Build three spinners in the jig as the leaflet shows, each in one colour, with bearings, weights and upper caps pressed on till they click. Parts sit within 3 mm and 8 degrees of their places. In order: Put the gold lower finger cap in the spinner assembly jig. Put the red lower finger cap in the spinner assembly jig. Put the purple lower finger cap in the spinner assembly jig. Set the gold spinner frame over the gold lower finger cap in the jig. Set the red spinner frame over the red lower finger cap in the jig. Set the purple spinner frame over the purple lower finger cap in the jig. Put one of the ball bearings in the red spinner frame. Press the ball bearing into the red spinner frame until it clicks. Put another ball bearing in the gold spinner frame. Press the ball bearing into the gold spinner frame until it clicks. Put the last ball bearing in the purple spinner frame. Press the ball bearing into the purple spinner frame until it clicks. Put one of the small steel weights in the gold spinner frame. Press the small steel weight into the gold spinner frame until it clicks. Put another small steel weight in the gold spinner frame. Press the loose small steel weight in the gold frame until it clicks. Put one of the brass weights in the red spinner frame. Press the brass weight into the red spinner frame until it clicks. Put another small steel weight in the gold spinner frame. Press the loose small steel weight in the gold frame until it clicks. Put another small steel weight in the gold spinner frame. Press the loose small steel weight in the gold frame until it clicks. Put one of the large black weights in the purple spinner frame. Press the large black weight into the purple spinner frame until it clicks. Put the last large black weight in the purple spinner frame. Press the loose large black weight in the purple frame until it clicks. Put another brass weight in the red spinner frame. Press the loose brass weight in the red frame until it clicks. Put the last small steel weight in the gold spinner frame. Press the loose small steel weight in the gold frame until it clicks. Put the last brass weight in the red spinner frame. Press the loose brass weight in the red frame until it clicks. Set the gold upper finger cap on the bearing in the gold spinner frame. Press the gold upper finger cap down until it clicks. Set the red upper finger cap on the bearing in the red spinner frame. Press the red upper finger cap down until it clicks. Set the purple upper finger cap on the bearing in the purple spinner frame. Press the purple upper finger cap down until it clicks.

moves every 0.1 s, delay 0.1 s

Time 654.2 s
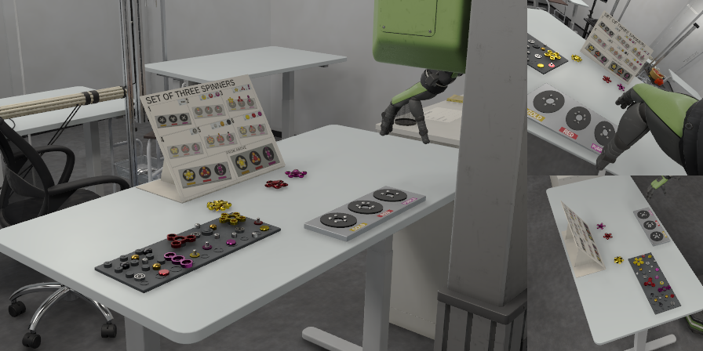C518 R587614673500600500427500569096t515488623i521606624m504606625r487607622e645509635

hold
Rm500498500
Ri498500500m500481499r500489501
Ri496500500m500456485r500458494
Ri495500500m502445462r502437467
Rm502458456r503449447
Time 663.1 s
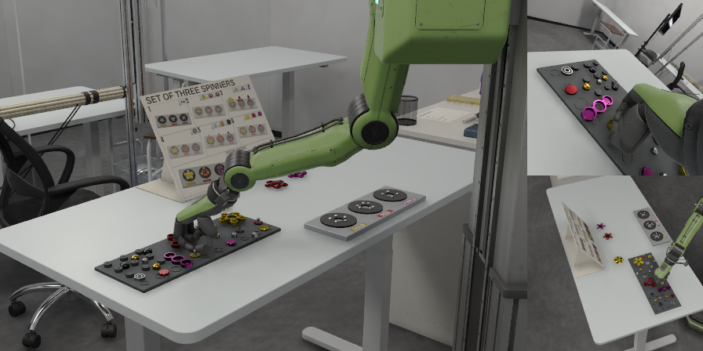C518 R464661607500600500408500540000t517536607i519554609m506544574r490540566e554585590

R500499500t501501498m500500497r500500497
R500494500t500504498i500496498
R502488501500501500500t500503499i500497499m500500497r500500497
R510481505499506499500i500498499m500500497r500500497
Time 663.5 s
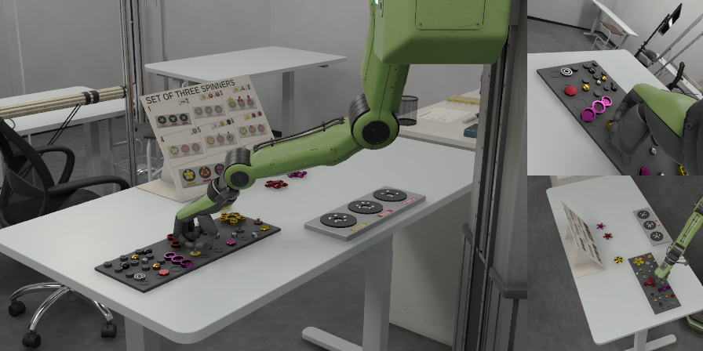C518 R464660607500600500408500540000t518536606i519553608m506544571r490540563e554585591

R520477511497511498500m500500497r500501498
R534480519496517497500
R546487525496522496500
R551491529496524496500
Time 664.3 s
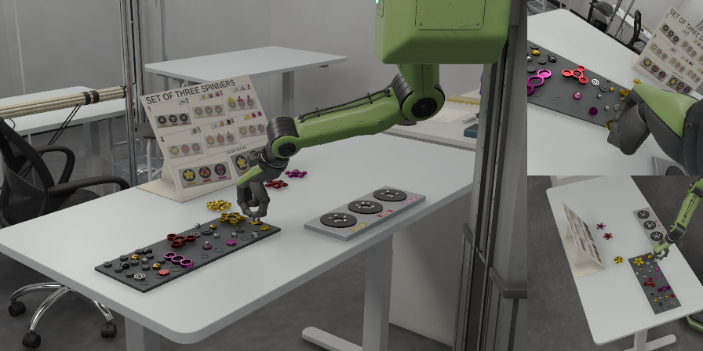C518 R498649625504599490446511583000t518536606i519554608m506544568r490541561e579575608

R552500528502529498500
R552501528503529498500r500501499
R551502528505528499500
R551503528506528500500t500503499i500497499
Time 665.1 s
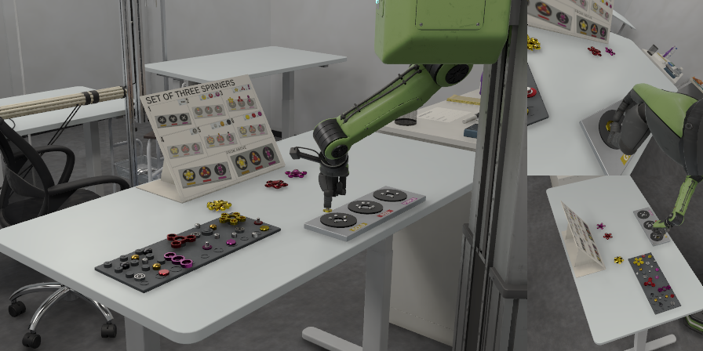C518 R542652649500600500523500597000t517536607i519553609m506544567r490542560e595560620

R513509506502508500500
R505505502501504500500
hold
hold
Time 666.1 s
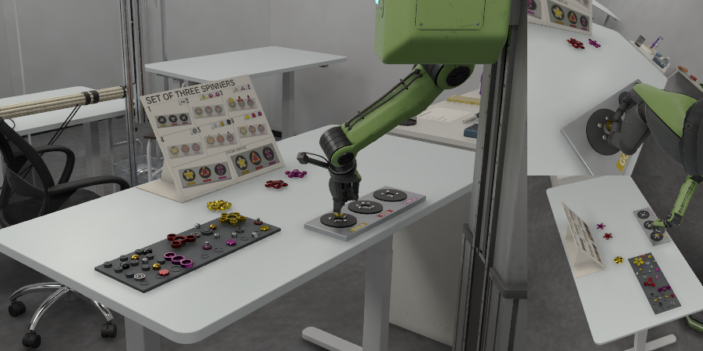C518 R547656651500600502534498594000t517536607i519553609m506544568r490541560e595561619

R500505500
R501505500
R500504500
R500503500t500502499i500498498
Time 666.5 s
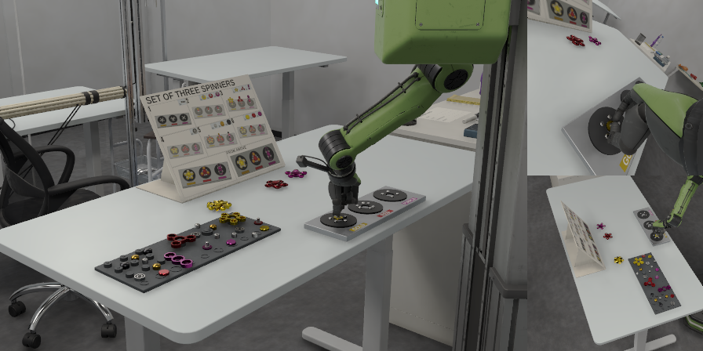C518 R547658651500600501535499594000t517536607i519553609m506544568r490541560e594563618

Rt500501500i500499500
R500501500500500500500t500499500i500501500
Rt500498500i500502500
Rt500496500i500504500
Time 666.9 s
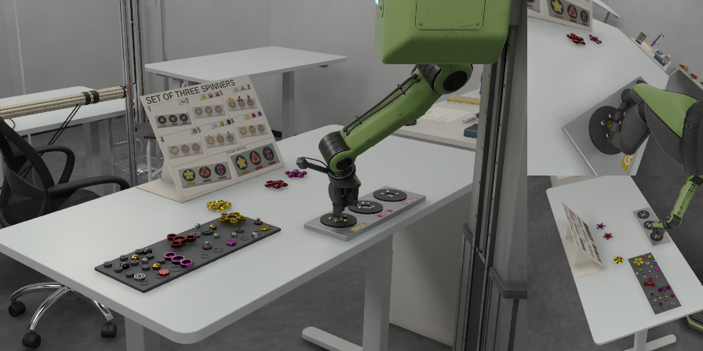C518 R547659652500600500535500594000t517536607i519554609m506544568r490541560e594563617

Rt500496500i499507500m500500502r500500502
Rt500498500m500499503r500499504
Ri499504499m500499504r500499504
Ri500501499r500499503
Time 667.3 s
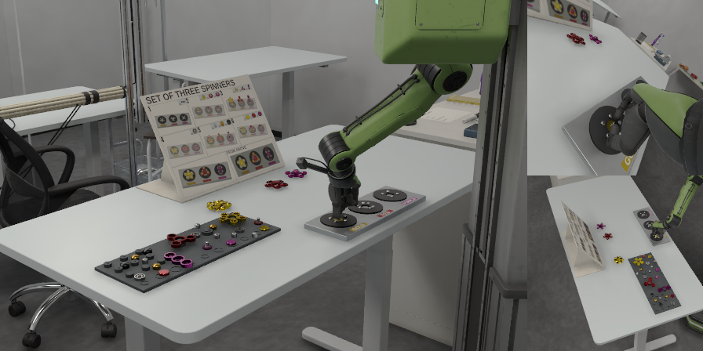C518 R547659652500600500535500594004t517532607i518560609m506543570r490541562e594563617

Rt500501500m500500502r500500502
Rm500501502
Rr500500501
hold
R500499500
R500494499501500500500
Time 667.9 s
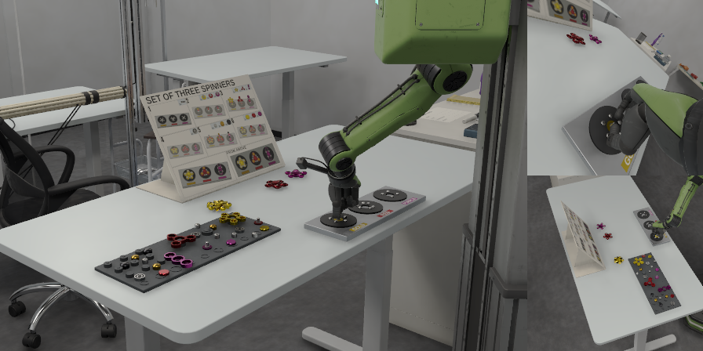C518 R547659652500600500535500594004t517533607i518561608m506543574r490540566e594563617

R498488499501498500500t500498500i499502500
R490483500501493501500
R481480500500487503500i500501500
R466483500498481505500
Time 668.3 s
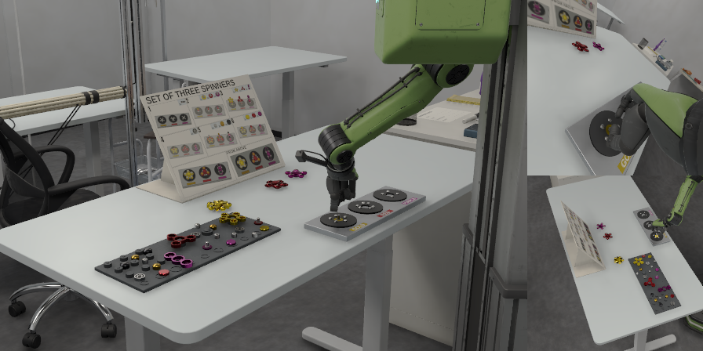C518 R544653652499600502528499596006t517532607i518563608m506544574r490540566e595560620

R454490499496476507500
R448496499496473508500
R449500500497473508500
R449504500498474509500
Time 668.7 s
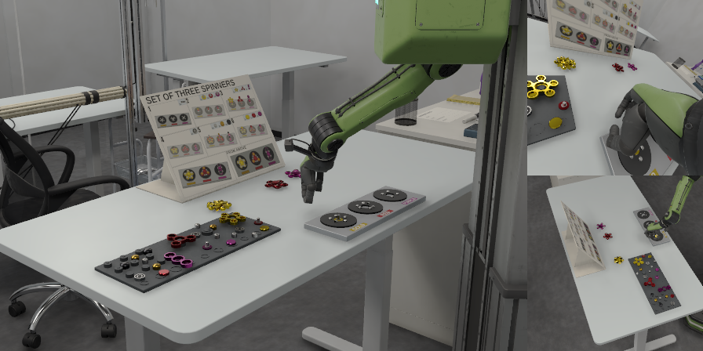C518 R524650651489599494491505600007t517531607i518563608m506544574r490540566e592557625

R451508500499475510500
R457512500500479509500
R466514500501484507500
R479514500501491505500
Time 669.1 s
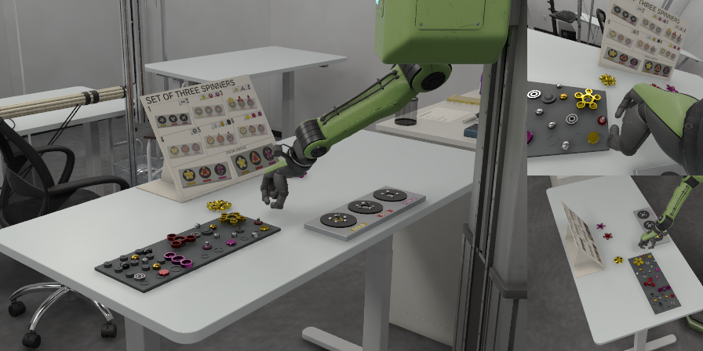C518 R504654651480597488458502591007t517531607i518563608m506544574r490540566e585563622

R490511501
R497506501
R499502500500500500500
hold
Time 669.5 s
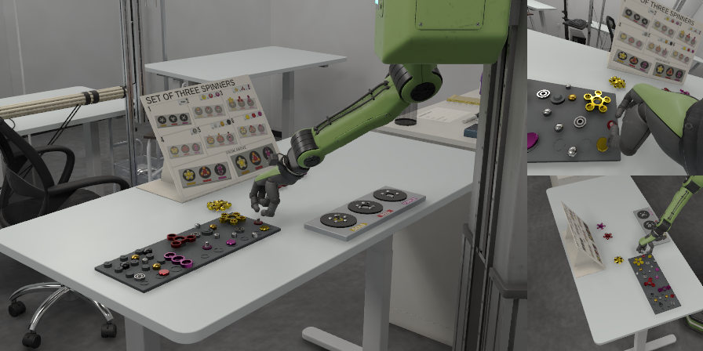C518 R499658651477597487453500588007t517531607i518563608m506544574r490540566e580568619

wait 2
R499501503
R498503505
R497504504500501500500
R498505503
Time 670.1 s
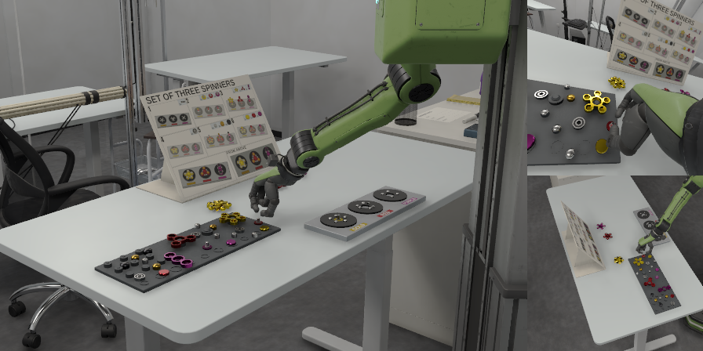C518 R499658652477597488453500588007t517531607i518563608m506544574r490540566e578569618

R499505501500500500500
R500506500t500504500i500496500
R499505500t500505500i500495500
Ri500495500
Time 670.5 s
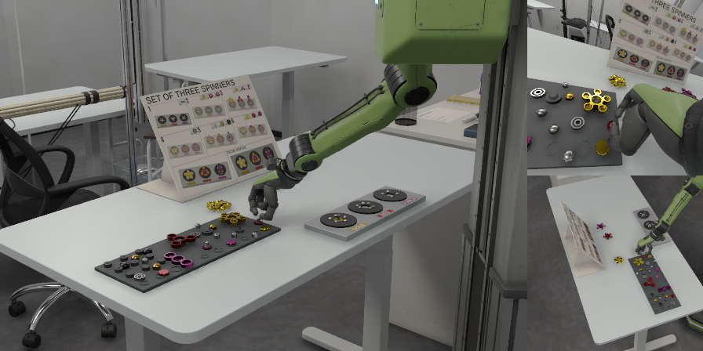C518 R498661653477597488453500588006t517532607i518562608m506543574r490540566e576570617

R500501500i501495500
Ri501495500
Rt501501500i501495500
Rt500502500i500497500
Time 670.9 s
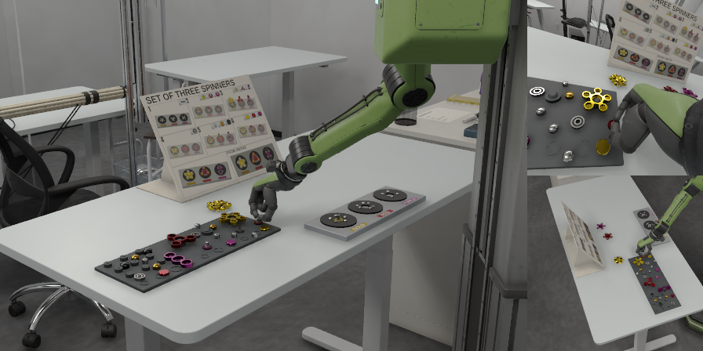C518 R498662653477597488453500588000t517536607i519556608m506543574r490540566e576571616

Rt500500499i500498499
Rt500501498i500498498m500500497r500500497
R500499500
R500494500t501504498i501496498m500500497r500500497
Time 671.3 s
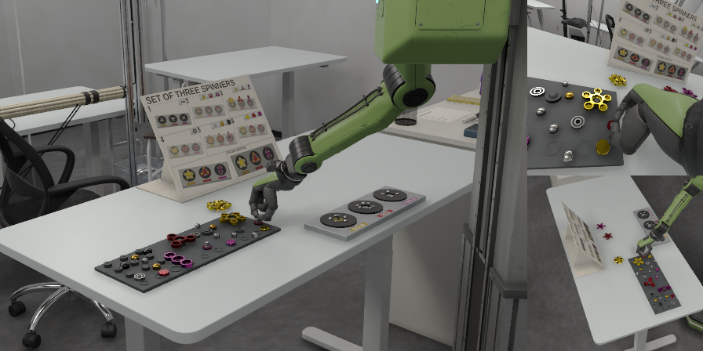C518 R498662653477597488453500588000t517536606i519554608m506543573r490540565e576571616

R502487501500501500500m500500497r500500497
R511480504499504500500m500500497
R524477507498509499500i500497499m500500497r500501498
R540481511497516498500t500503499
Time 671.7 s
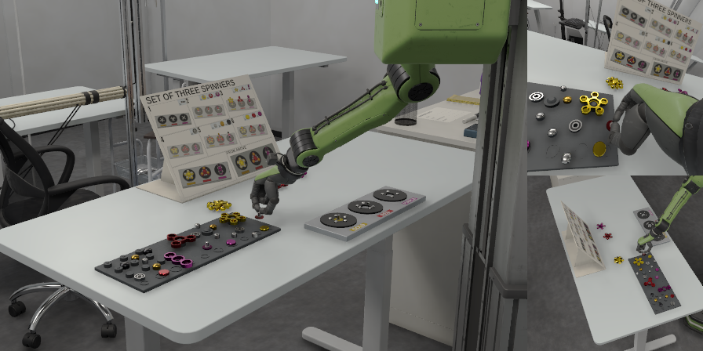C518 R500657654477597488456500590000t517536606i519553608m507544569r490540561e580567620

R552487514496521497500
R557493515497525497500
R558496516498528498500
R557498516500528499500
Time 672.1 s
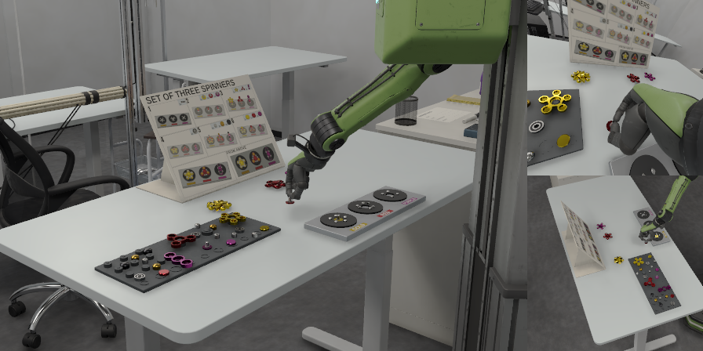C518 R521650660477597491485506599000t517536606i519553608m507544567r490541560e591554628

R558500515502528499500
R558503515503528500500r500501499
R557505515504527501500
R551507514504524501500
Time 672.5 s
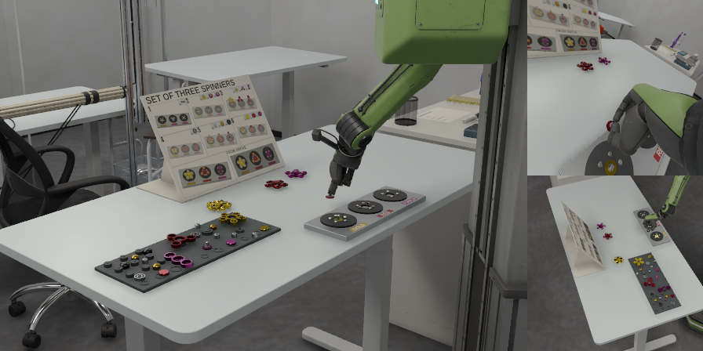C518 R546650667476597502527504596000t517536606i519553608m507544567r490541560e597546630

R541509511504520500500
R528510507503514500500r500499501
R514509503502508500500m500500501
R505506501501504500500
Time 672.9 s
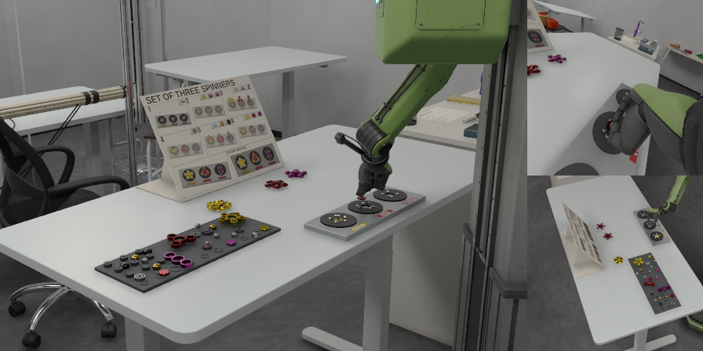C518 R565654672478596515554500584000t517536606i519553608m507544567r490542559e601548627

hold
hold
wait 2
R500502499500500500500
R500504499
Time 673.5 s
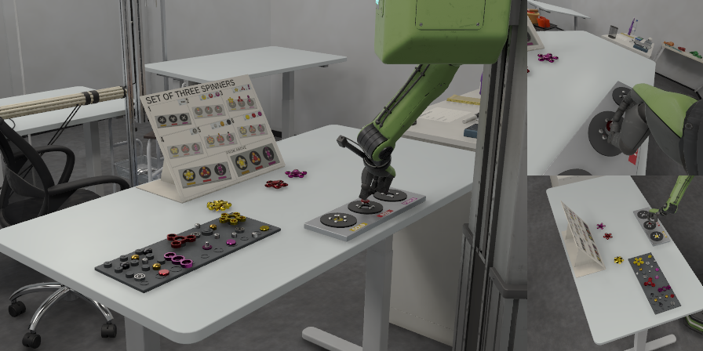C518 R566655673478596516557499582000t517536606i519553608m507544568r490541560e600550626

R501505500500501500500
R500505500
R500505500
R500505500500500499500
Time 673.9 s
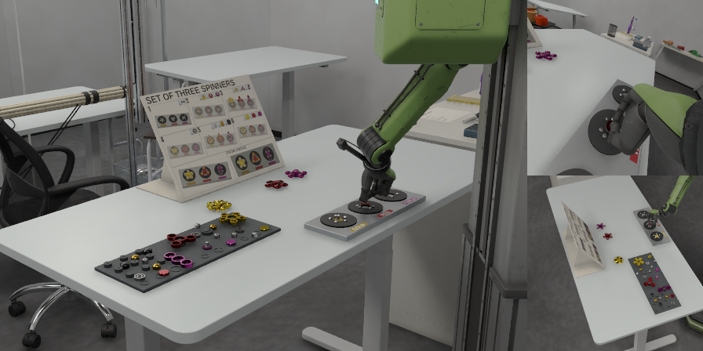C518 R566657672478596516558500582000t517536606i519553608m507544568r490541560e600552624

R500504499
R500503499500501500500t500502499i500498499
R500502500t500501500i500499500
Rt500499500i500501500
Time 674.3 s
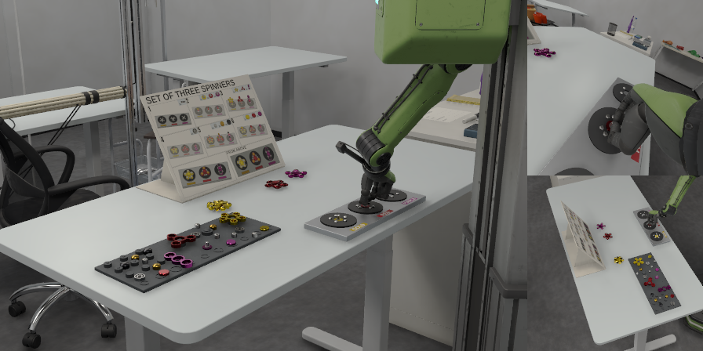C518 R566659672479597515559500581000t517536606i519553608m507544568r490541560e599554623

Rt500497500i500502500
Rt500495500i499504500
Rt500495500i499505500
Rt500498500i499505499r500500501
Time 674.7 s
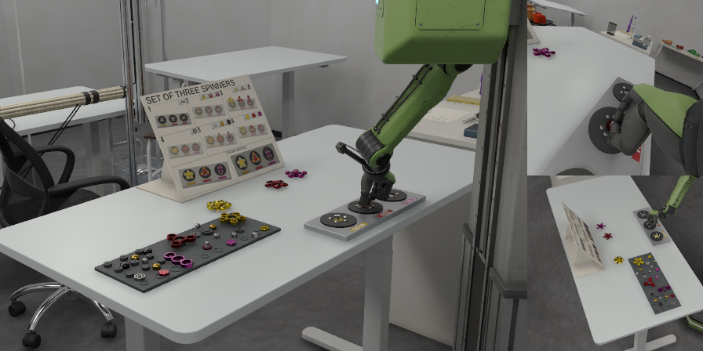C518 R566659672479597515559500581001t517534606i519556608m507544568r490541560e599554623

Rt500501500m500500502r500499503
Ri500502500m500499503r500499504
Rm500499504r500500504
Rr500500503
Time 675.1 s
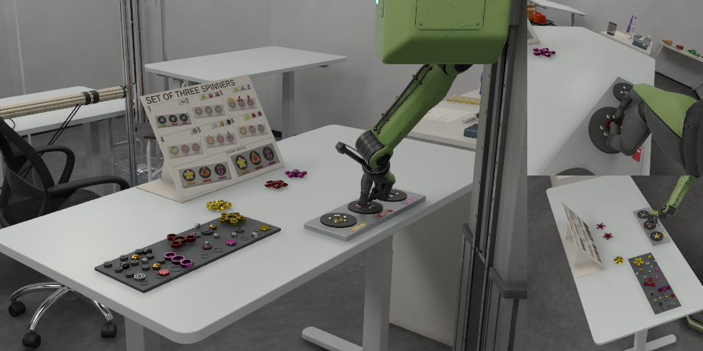C518 R566659672479597515559500581004t517533606i518560608m507543570r490540563e599554623

Rm500500502
Rm500501502
R500499500
R500494500500499500500
R498488499500497500500t500498500i499502499
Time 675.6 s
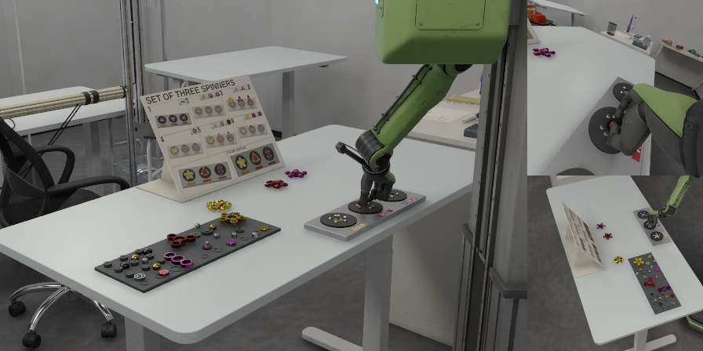C518 R566659672479597516559500581004t517533606i518561608m507543574r490540566e599554623

R490484494499491499500
R480483487498485496500i500502500
R467486481496479494500
R457490476495474493500
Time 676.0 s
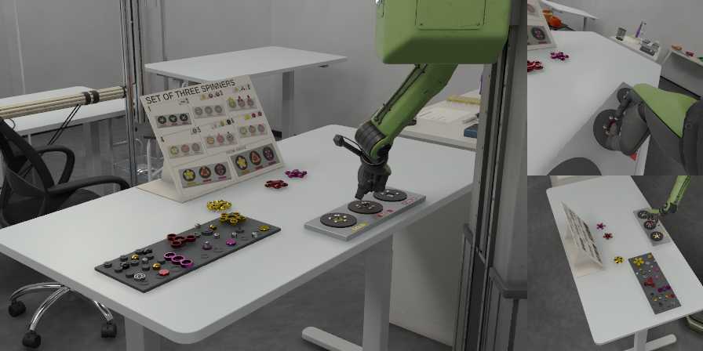C518 R562653670480597511548500588007t517531606i518563607m507543574r490540566e600548627

R453494473495472492500
R452496473496471493500
R452498473497471493500
R452498472498471494500
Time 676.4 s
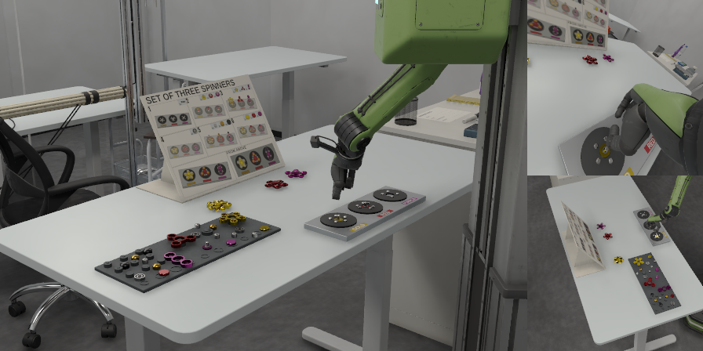C518 R542650658489599498509503600007t517531606i518563608m507543574r490540566e597549628

R453499472499471495500
R454500472500470495500
R454500472501471495500
R454500472502472496500
